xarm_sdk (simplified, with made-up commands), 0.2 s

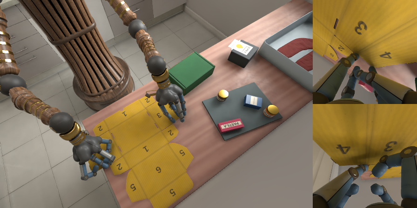R 979 -191 798, 59 7 -81, 57 67 47, 15, tips 0 -1 179, 34 0 132, 0 34 132, -35 0 132. L 963 229 805, 56 1 -83, -83 -1 -56, 0, tips 0 -27 161, 32 -5 189, -1 -36 190, -35 -4 190. Base. Camera 1218 6 1575, -42 19 -89, 54 84 -8
right.set_servo_cartesian([979.1, -191.2, 797.7, 149.6, 20.9, 128.0])
right.set_gripper_position(67)
right.move_thumb(0.0, -0.7, 179.0)
right.move_index(34.3, 0.2, 131.8)
right.move_middle(0.1, 34.2, 131.7)
right.move_ring(-34.6, 0.0, 132.0)
left.set_servo_cartesian([963.0, 228.8, 804.8, -145.8, 0.0, -89.0])
left.set_gripper_position(0)
left.move_thumb(0.0, -27.2, 160.7)
left.move_index(31.6, -5.2, 189.1)
left.move_middle(-0.9, -35.9, 190.2)
left.move_ring(-34.8, -3.8, 190.0)
base.move(0.0, 0.0, 0.0)

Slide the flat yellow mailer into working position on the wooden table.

right.set_servo_cartesian([956.0, -195.1, 796.3, 150.9, 18.5, 130.9])
right.set_gripper_position(78)
right.move_thumb(0.0, -3.0, 179.8)
right.move_index(34.4, 0.2, 132.5)
right.move_middle(0.2, 34.3, 131.6)
right.move_ring(-34.7, 0.0, 131.9)
left.set_servo_cartesian([940.0, 227.9, 803.5, -147.6, 0.1, -89.0])
left.move_thumb(0.0, -28.8, 159.4)
left.move_index(32.2, -4.4, 189.7)
left.move_middle(-0.9, -33.5, 189.7)
left.move_ring(-32.9, 0.2, 190.0)
base.move(0.0, 0.2, 0.0)
